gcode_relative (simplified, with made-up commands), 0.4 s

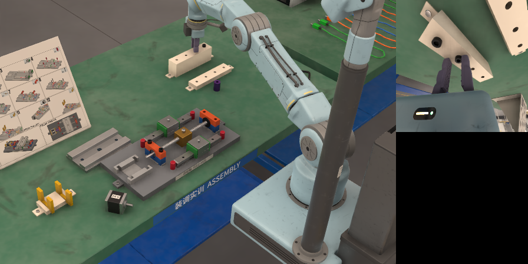R 745 -201 70, 0 0 -100, -87 50 0, 21. Base. Camera -554 1141 1217, 53 -56 -63, -70 -71 4

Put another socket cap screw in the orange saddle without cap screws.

G91 G1 X0.0 Y0.0 Z0.0 A0.0 B0.0 C0.0 S0.0
